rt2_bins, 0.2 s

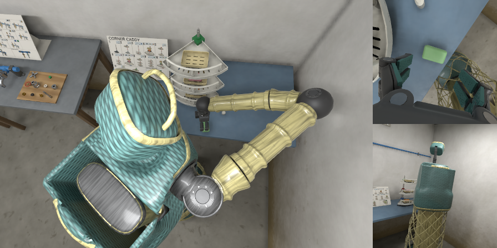R 414 53 124, -1 0 -100, -70 -71 0, 101. Base. Camera 52 -221 1297, 22 27 -94, 66 -75 -6

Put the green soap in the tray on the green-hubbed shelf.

0 130 126 118 128 128 128 25 128 128 128
